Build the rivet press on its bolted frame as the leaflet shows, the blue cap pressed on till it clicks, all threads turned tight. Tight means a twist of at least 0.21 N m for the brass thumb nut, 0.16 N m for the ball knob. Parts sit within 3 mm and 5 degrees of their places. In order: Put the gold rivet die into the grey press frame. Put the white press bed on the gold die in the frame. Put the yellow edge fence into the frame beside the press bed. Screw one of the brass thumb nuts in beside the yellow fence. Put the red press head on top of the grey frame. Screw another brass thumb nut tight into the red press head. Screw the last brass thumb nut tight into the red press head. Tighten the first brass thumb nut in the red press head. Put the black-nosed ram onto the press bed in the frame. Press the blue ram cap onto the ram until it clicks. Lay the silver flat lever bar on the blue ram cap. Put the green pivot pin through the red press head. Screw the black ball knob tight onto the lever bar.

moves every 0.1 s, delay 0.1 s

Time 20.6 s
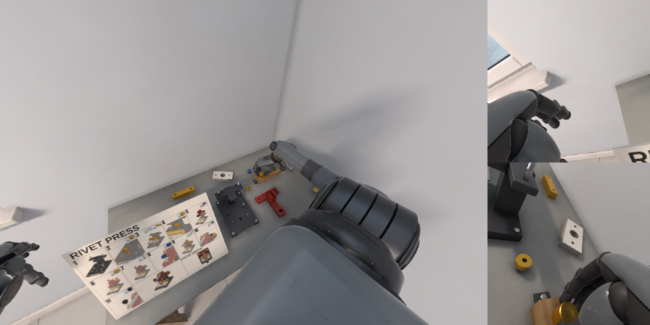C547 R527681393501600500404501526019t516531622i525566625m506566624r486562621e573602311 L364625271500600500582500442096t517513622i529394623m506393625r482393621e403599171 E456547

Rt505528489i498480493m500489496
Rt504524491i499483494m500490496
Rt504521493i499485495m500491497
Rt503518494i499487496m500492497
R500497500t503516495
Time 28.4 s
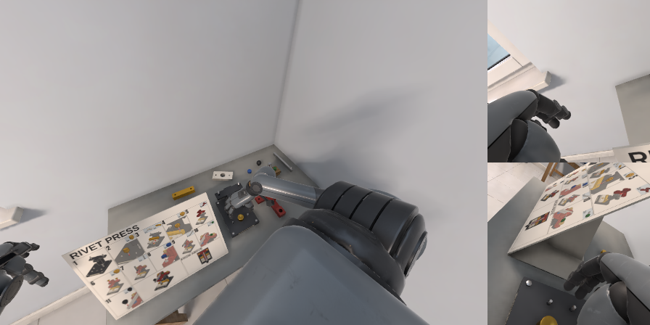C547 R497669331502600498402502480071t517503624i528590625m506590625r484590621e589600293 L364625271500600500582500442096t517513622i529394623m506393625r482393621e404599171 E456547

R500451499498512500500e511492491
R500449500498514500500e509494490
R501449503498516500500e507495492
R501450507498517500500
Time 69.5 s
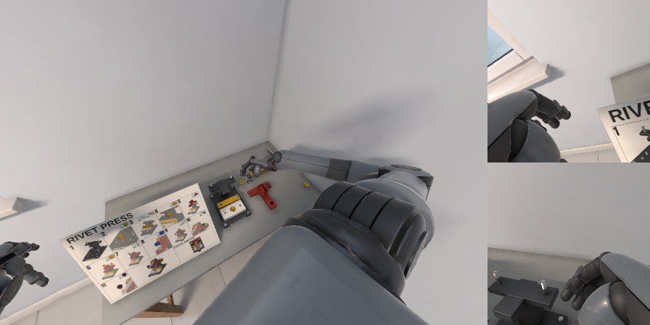C547 R504658370444575466448500586036t517520624i526573625m506573625r487540566e595582305 L364625271500600500582500442096t517513622i529394623m506393625r482393621e403599171 E456547

hold
R500499499e500508494
Re498520486
Re495528480
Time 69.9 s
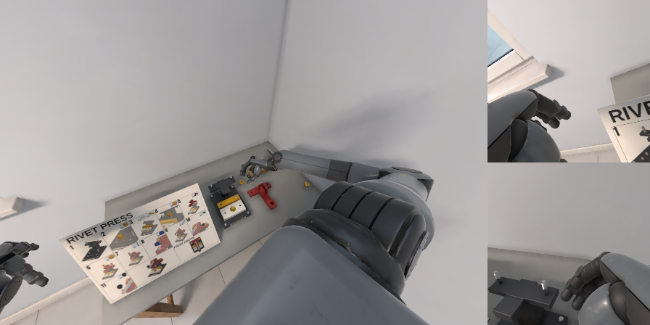C547 R504658369444575466448500586036t517520624i526573625m506573625r487540566e595583304 L365624271500600500582500442096t517513622i529394623m506393625r482393621e403599171 E456547

Re491532479
R499500500e488532479
Re485531480
Re482530480
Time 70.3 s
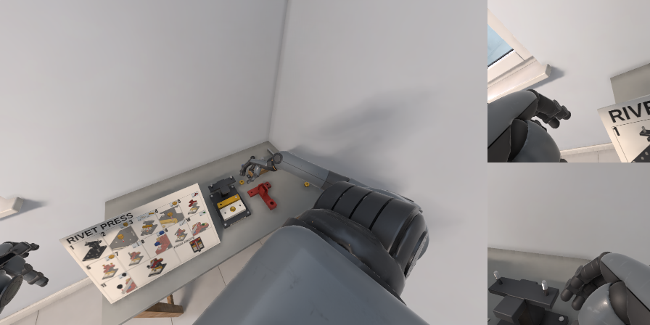C547 R504658370444575466448499586036t517520624i526573625m506573625r487540566e591596295 L364625271500600500582500442096t517513622i529394623m506393625r482393621e403599171 E456547

R500500499500499500500e479529481
Re479526484
hold
hold
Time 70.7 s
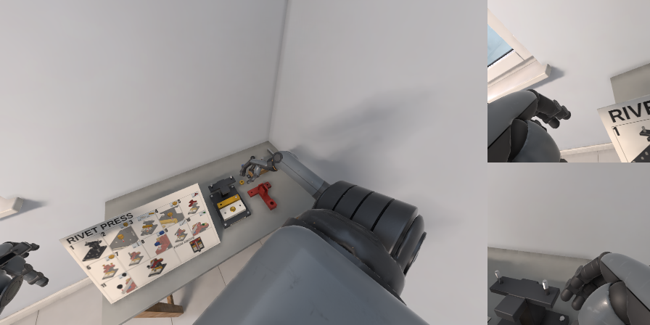C547 R504658369444575466448500585036t517520624i526573625m506573625r487540566e583608287 L365625271500600500582500442096t517513622i529394623m506393625r482393621e403599171 E456547

R500500500
hold
hold
R499505503501503498500t500497500i500504500m500504500
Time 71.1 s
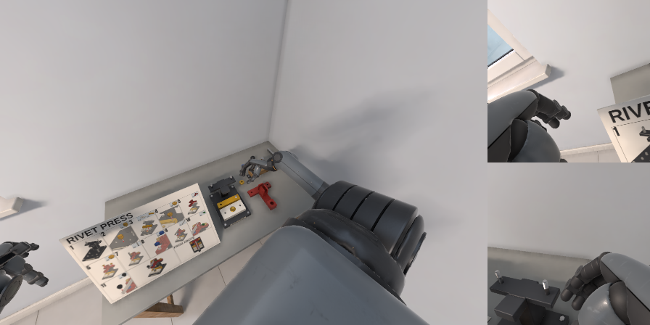C547 R504658369444576466448500585036t517520624i526573625m506573625r487540566e582609287 L364624271500600500582500442096t517513622i529394623m506393625r482393621e403599171 E456547

R497512507502506496500
R496516510504509493500t500497500i500503500
R496518510505511490500
R495517510505512489500
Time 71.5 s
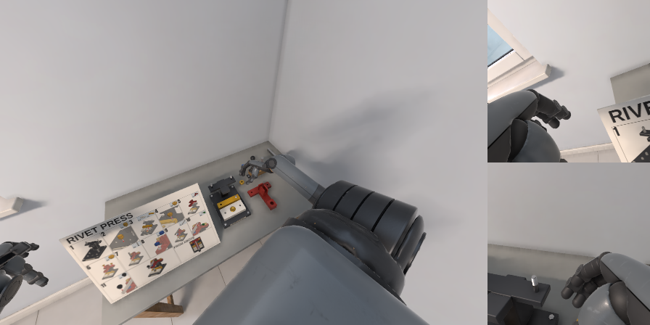C547 R503663373447581475457500590042t517518624i526577625m506577625r487540566e581610286 L364624271500600500582500442096t517513622i529394623m506393625r482393621e403599171 E456547

R495515510504513489500
R495514509504513489500
R495515509504513488500
R495516509503513488500e466519490
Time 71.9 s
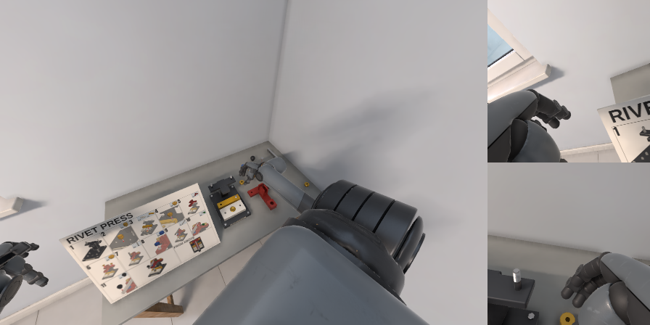C547 R501671378460591490476500597043t517518624i526577625m506577625r487540566e570618283 L364624271500600500582500442096t517513622i529394623m506393625r482393621e403599171 E456547

R495516510503513488500
R495517511502513488500
R494518511501512488500
R495517510501510490500
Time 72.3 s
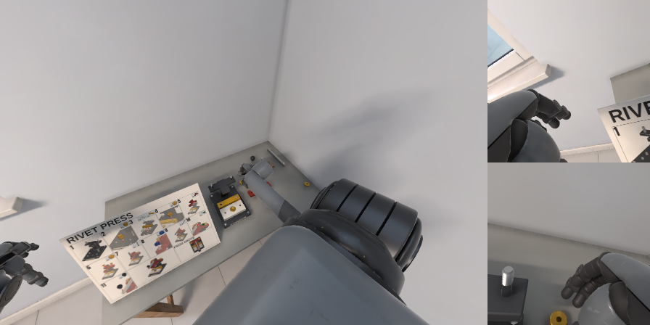C547 R500677383473596498492500600043t517517624i526577625m506577625r487540566e559623281 L365624271500600500582500442096t517513622i529394623m506393625r482393621e403599171 E456547

R496514509501507493500
R498508505
R499502501500501499500
hold
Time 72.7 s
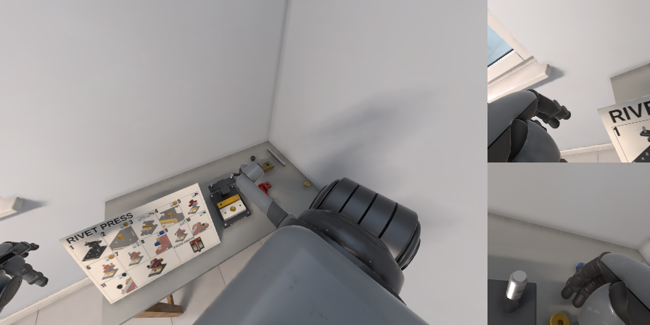C547 R498682385481598501500499600043t517517624i526577625m506577625r487540566e550625283 L365624271500600500582500442096t517513622i529394623m506393625r482393621e404599171 E456547

hold
R501505500
R501510500
R501512500
